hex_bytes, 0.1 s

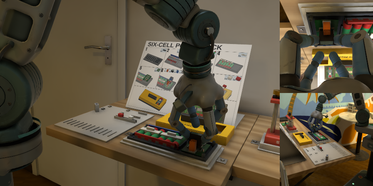R 155 230 570, 18 94 30, -22 -25 94, 35, tips 0 -32 157, 33 0 157, 0 22 153, -21 0 153. Base. Camera 1095, 0 24 97, 100 -2 0

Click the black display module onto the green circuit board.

80280882380981A804E01800800800800800800800800800800800800800800800
